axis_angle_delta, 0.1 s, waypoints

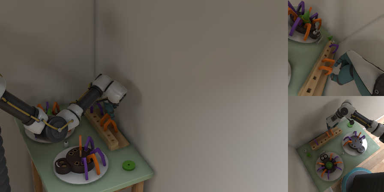R 562 -348 135, 16 -9 -98, 62 78 3, 14, tips 15 27 124, 15 68 125, 7 43 73, -10 40 66, -21 39 60. Base. Camera -668 -1060 1156, 77 35 -54, 45 -89 7

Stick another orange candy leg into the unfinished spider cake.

position: 1.2 0.3 -0.4; rotation: 0.26 0.22 0.94 2.3; gripper: 1.3; thumb: -0.1 0.0 0.0; index: 0.0 -0.1 0.0; middle: -0.1 0.1 0.1; ring: 0.0 0.0 0.0; little: 0.0 0.0 0.0
base: 0.0 0.0 0.0
